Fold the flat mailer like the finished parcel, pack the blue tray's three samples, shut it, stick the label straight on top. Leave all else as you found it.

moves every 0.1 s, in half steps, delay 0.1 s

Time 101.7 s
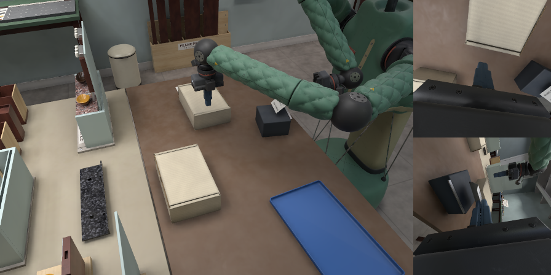C541 R580672517404526488475403496000e584566599 L500677506500600500595500531000e606640442

R403490551500490500500e460494594
R406492550500492500500e463498591
R406492550500492500500e464502594
R405492552500490500500e466506595
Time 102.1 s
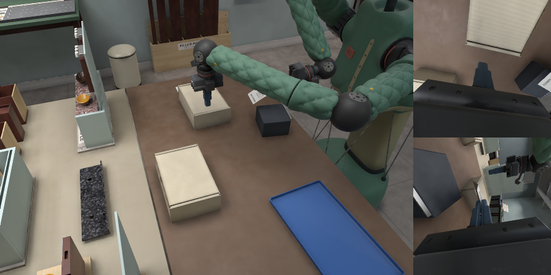C541 R559671528405526482475403494000e578564620 L499678506500600500595500531000e606640441

R406492550499490502500e470508592
R405492552499490502500e471514593
R406492550500492500500e467524598
R404492545500492500500e442558619
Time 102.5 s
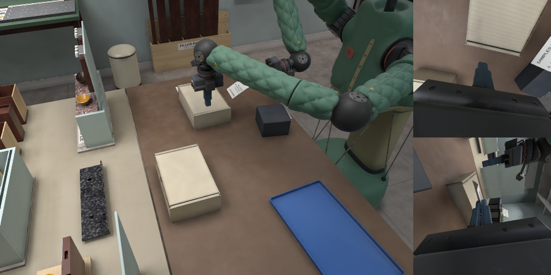C541 R538670539407525475476403493000e573565642 L499678506500600500595500531000e606640441

R403496539500492500500e421600635
R398502530498494499500e418626626
R395508520e428630602
R405522509499498502500e439624570
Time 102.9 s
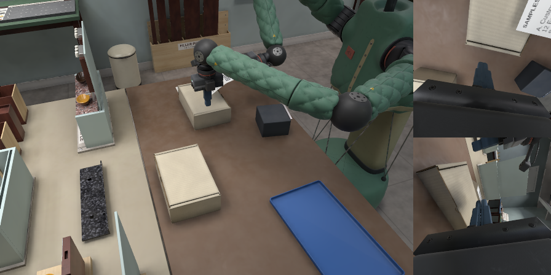C541 R515670546408526470475404492000e558587668 L499678506500600500595500531000e607640441

R421530504e451608538
R453522500e469568511
Re487528500
hold
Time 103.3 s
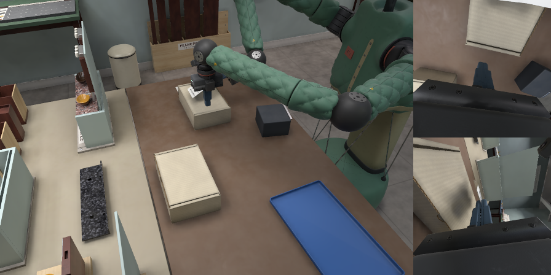C541 R501676547408526470476403492000e552600674 L499678506500600500595500531000e607640441

hold
hold
hold
hold
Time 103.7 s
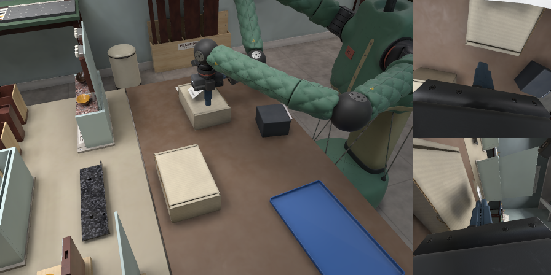C541 R501675547408525470476403492000e552600674 L499678506500600500595500531000e607640441

R503498499
hold
hold
hold
